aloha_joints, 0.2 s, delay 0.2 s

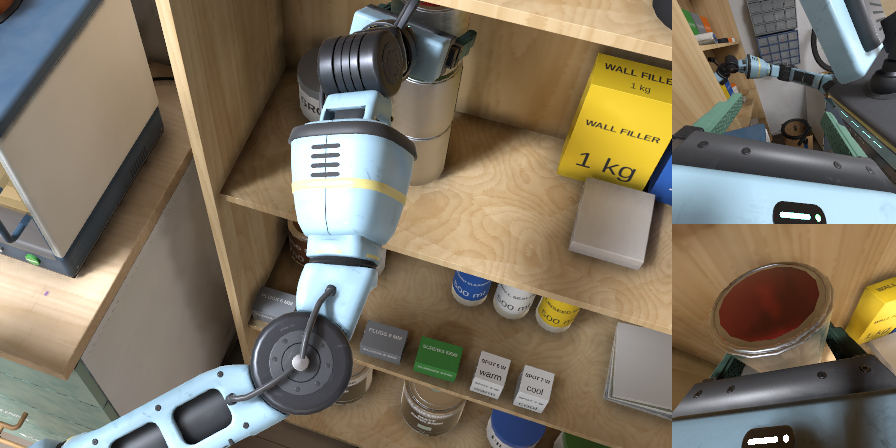R joints 131 50 -80 64 -118 55 27, 760 -481 275, 87 -15 -46, -17 -99 0, 95. L joints 95 34 -17 113 -53 70 -38, 386 106 373, -16 -99 -7, -91 17 -38, 110. Torso joints 397. Camera 14 -624 992, 51 18 -84, 34 -94 0
[1.652, 0.602, -0.288, 1.974, -0.926, 1.222, -0.660, 1.00, 2.281, 0.880, -1.391, 1.118, -2.052, 0.952, 0.476, 0.87, 0.397]

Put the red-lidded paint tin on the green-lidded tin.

[1.650, 0.603, -0.286, 1.976, -0.925, 1.222, -0.660, 1.00, 2.278, 0.884, -1.393, 1.127, -2.066, 0.948, 0.490, 0.73, 0.397]
